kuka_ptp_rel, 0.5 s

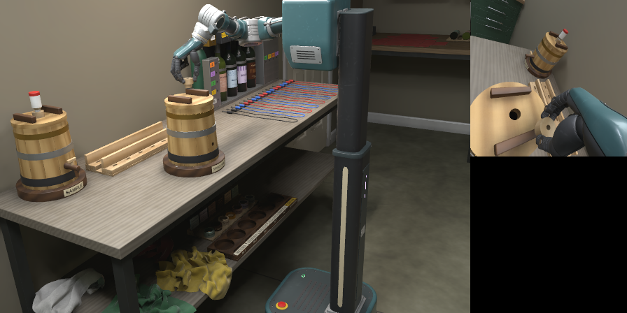R joints 75 7 -74 108 51 -84 51, 433 202 300, -1 0 -100, 71 70 -1, 27, tips 16 23 124, 24 62 126, 6 66 125, -10 43 56, -22 42 51. Torso joints 843. Base. Camera -562 1559 676, 48 -79 -37, -86 -50 -4

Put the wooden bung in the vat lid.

PTP_REL {A1 0.07, A2 -6.78, A3 -1.73, A4 -0.47, A5 -2.45, A6 -3.04, A7 5.43}
GRIP(12.0)
SET_thumb({thumb_x -0.5, thumb_y -8.0, thumb_z 3.0})
SET_index({index_x 0.5, index_y 3.2, index_z 0.5})
SET_middle({middle_x -0.4, middle_y 3.7, middle_z 1.9})
